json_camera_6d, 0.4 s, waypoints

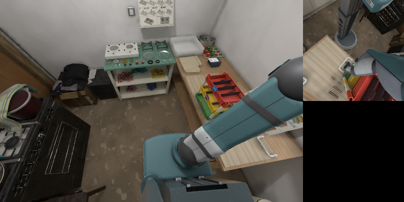R 598 52 619, 59 36 72, -79 42 44, 0, tips 41 53 113, 20 41 64, 5 41 112. Base. Head -4 58. Camera 935, 0 -54 -84
{"arm": {"position": [0.598, 0.052, 0.619], "rotation": [0.144, 0.835, -0.531, -0.793, 0.419, 0.443], "gripper": 0.000, "thumb": [0.041, 0.053, 0.113], "index": [0.020, 0.041, 0.064], "middle": [0.005, 0.041, 0.112]}, "base": [0.000, 0.000, 0.000], "head": [-0.064, 1.006]}

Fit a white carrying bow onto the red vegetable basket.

{"arm": {"position": [0.600, 0.122, 0.744], "rotation": [0.165, 0.834, -0.527, -0.778, 0.439, 0.450], "gripper": 0.000, "thumb": [0.041, 0.053, 0.113], "index": [0.020, 0.041, 0.065], "middle": [0.005, 0.041, 0.111]}, "base": [0.000, 0.000, 0.000], "head": [-0.064, 1.006]}
